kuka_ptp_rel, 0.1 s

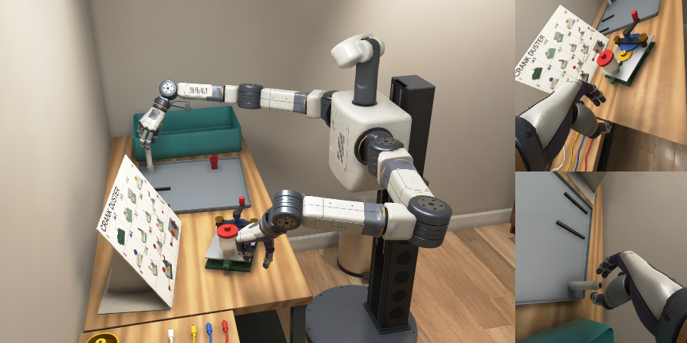R joints 89 40 -77 30 109 -67 -81, 753 -437 125, 29 -17 -94, 50 87 0, 39, tips 15 20 125, 24 74 126, 6 74 125, -10 40 66, -21 40 59. L joints 86 85 -79 99 113 -67 -39, 488 411 133, 0 0 -100, -64 77 0, 40, tips 15 -20 124, 23 -75 125, 6 -75 125, -10 -41 65, -22 -39 59. Torso joints 606. Base. Camera 677 1453 926, -16 -88 -45, -98 20 -2

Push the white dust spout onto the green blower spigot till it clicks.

R: PTP_REL {A1 -0.52, A2 -1.29, A3 0.51, A4 -2.64, A5 0.19, A6 0.03, A7 -1.74}
R: GRIP(29.9)
R: SET_thumb({thumb_x -0.1, thumb_y 2.5, thumb_z 0.0})
R: SET_index({index_x 0.0, index_y -3.0, index_z 0.0})
R: SET_middle({middle_x 0.0, middle_y -2.5, middle_z 0.0})
L: GRIP(40.2)
